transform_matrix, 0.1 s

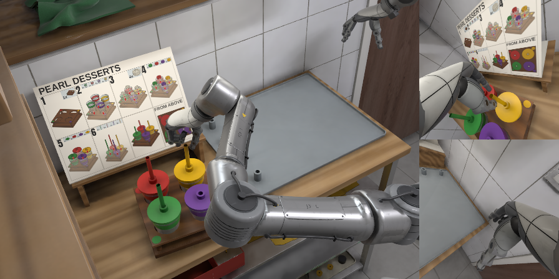R 674 -272 246, 0 0 -100, 94 34 0, 104, tips 9 -10 133, 25 112 135, 6 113 135, -11 113 131. L 631 467 231, 2 4 -100, -76 -65 -4, 13, tips 15 -30 134, 16 -72 136, 6 -47 80, -11 -43 71. Base. Camera -228 864 1112, 64 -36 -68, -55 -83 -8
right matrix: -0.342 0.940 -0.003 0.674 0.940 0.342 -0.001 -0.272 0.000 -0.003 -1.000 0.246; gripper: 0.104; thumb: 0.009 -0.010 0.133; index: 0.025 0.112 0.135; middle: 0.006 0.113 0.135; ring: -0.011 0.113 0.131
left matrix: 0.648 -0.762 0.015 0.631 -0.762 -0.647 0.039 0.467 -0.020 -0.037 -0.999 0.231; gripper: 0.013; thumb: 0.015 -0.030 0.134; index: 0.016 -0.072 0.136; middle: 0.006 -0.047 0.080; ring: -0.011 -0.043 0.071
base: 0.000 0.000 0.000

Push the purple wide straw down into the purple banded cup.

right matrix: -0.343 0.940 -0.002 0.675 0.940 0.343 -0.001 -0.272 0.000 -0.002 -1.000 0.246; middle: 0.007 0.113 0.135
left matrix: 0.647 -0.762 0.014 0.632 -0.762 -0.646 0.040 0.462 -0.021 -0.036 -0.999 0.253; index: 0.017 -0.072 0.136
